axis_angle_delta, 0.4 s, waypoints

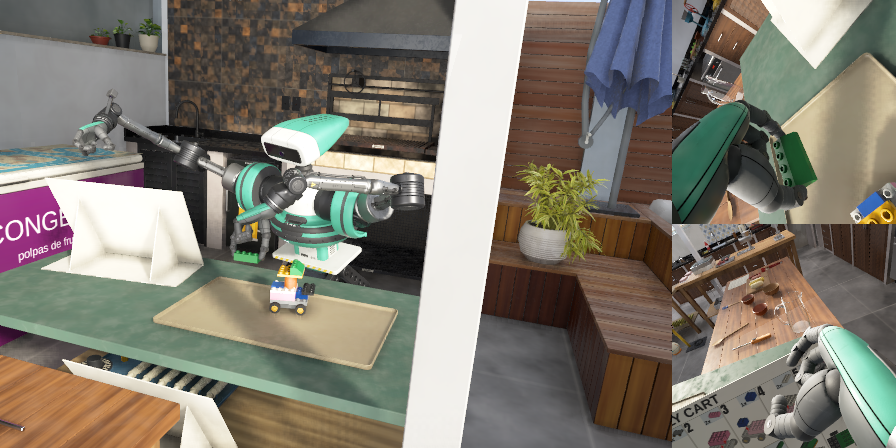R 580 -421 339, 20 80 -57, 97 -25 -1, 22, tips 16 21 106, 17 73 107, 6 44 74, -10 40 66, -22 39 59. L 572 169 150, 25 8 -97, -33 94 0, 39, tips 15 -10 124, 16 -82 125, 6 -44 63, -10 -42 56, -22 -41 51. Base. Camera 1533 996 568, -83 -49 -25, -53 85 7

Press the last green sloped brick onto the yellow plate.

right position: 0.0 0.0 0.0; gripper: 2.3; thumb: 0.0 0.0 0.0; middle: 0.0 0.0 0.0; ring: 0.0 0.0 0.0; little: 0.0 0.0 -0.1
left position: -1.7 2.1 -0.1; rotation: 0.00 0.02 1.00 30.1; gripper: 2.4; thumb: 0.1 -2.2 -0.3; index: 0.2 2.2 -0.4; middle: 0.0 0.0 0.0; ring: 0.0 0.0 0.0; little: 0.1 0.1 0.0
